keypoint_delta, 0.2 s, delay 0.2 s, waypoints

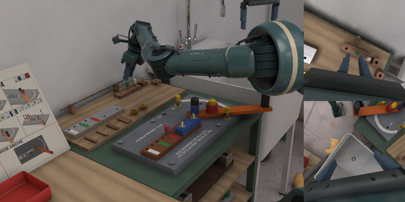R 375 317 1302, 0 100 0, -97 0 -26, 110. L -120 509 1342, -32 92 20, 43 -5 90, 25. Base. Camera 581, -2 42 91, 100 5 0

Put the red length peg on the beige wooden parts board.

R500499500 L522490430492506477518507470 B500500500
